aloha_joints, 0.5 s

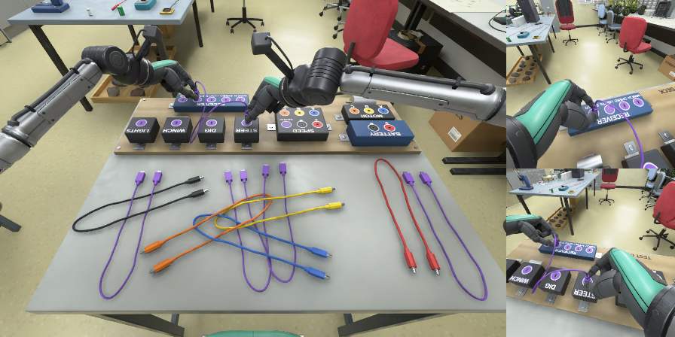R joints 96 39 -92 102 55 -46 95, 593 10 73, 4 58 -81, 99 -10 -2, 1, tips 12 36 124, 16 58 126, 7 45 63, -10 43 56, -22 41 51. L joints 69 37 -49 71 70 -49 34, 710 161 54, 7 -57 -82, -100 -6 -5, 0, tips 16 -37 123, 18 -60 125, 7 -45 62, -10 -43 56, -22 -41 51. Torso joints 197. Base. Head 0 40. Camera 160 0 399, 64 0 -77, 0 -100 0
[1.201, 0.647, -0.852, 1.243, 1.227, -0.861, 0.588, 0.00, 0.016, -0.037, 0.123, 0.018, -0.060, 0.125, 0.007, -0.045, 0.062, -0.010, -0.043, 0.056, -0.022, -0.041, 0.051, 1.682, 0.684, -1.614, 1.777, 0.951, -0.802, 1.659, 0.01, 0.012, 0.036, 0.124, 0.016, 0.058, 0.126, 0.007, 0.045, 0.063, -0.010, 0.043, 0.056, -0.022, 0.041, 0.051, 0.197, 0.000, 0.000, 0.000, 0.000, 0.697]

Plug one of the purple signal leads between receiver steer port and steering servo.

[1.191, 0.632, -0.859, 1.216, 1.227, -0.854, 0.572, 0.00, 0.018, -0.061, 0.113, 0.020, -0.035, 0.114, 0.007, -0.045, 0.062, -0.010, -0.043, 0.056, -0.022, -0.041, 0.050, 1.676, 0.667, -1.618, 1.761, 0.945, -0.819, 1.669, 0.00, 0.017, 0.052, 0.119, 0.019, 0.043, 0.121, 0.006, 0.045, 0.063, -0.010, 0.043, 0.056, -0.021, 0.041, 0.052, 0.196, 0.000, 0.000, 0.000, 0.003, 0.695]
